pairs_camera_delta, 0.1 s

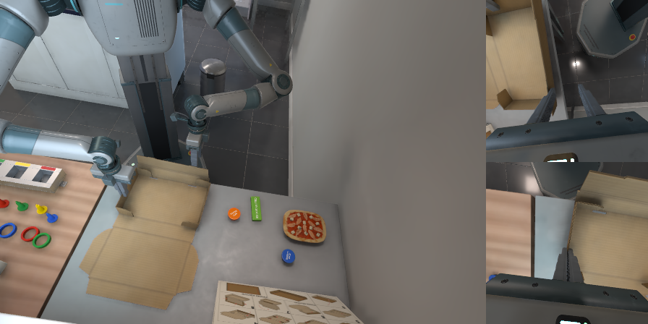R -459 117 978, -12 59 80, 98 19 1, 2. L -191 -8 1043, -14 68 72, 11 -72 69, 58. Base. Camera 1757, 12 -59 -80

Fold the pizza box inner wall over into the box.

R: position x=-2 y=+4 z=+5 rotation rx=+0.3 ry=-0.3 rz=-0.5 grip=-2 | L: position x=-2 y=+10 z=-19 rotation rx=+6.9 ry=+1.3 rz=+0.4 grip=+3 | base forward=+0 left=+0 turn_left=+0.0
